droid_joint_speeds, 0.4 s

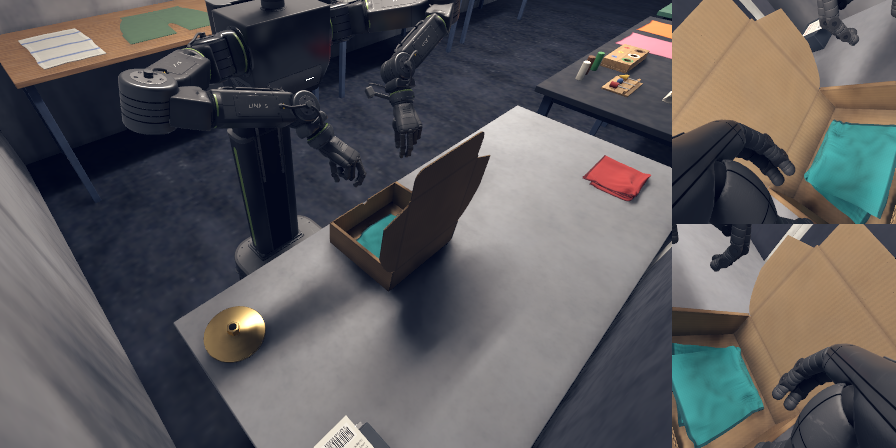R joints 107 52 -115 132 49 -53 66, 456 -106 223, 9 0 -100, 86 50 8, 36, tips 13 15 105, 20 64 105, 5 63 105, -8 33 56, -18 33 50. L joints 108 48 -117 132 49 -53 70, 458 94 222, 9 0 -100, -86 50 -8, 36, tips 13 -15 105, 20 -64 105, 6 -64 105, -8 -34 55, -18 -32 50. Torso joints 762. Base. Camera 960 -612 796, -51 48 -71, 67 74 1

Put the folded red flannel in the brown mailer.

[-0.01, -0.04, 0.01, -0.03, 0.01, -0.01, 0.01, 0.56, 0.000, 0.000, 0.000, 0.000, 0.000, 0.000, 0.000, 0.000, 0.000, 0.000, 0.000, 0.000, 0.000, 0.000, 0.000, 0.00, 0.03, -0.01, -0.01, 0.00, 0.03, -0.03, 0.55, 0.000, 0.000, 0.000, 0.000, 0.000, 0.000, 0.000, 0.000, 0.000, 0.000, 0.000, 0.000, 0.000, 0.000, 0.000, 0.000, 0.027, 0.075, 0.012]
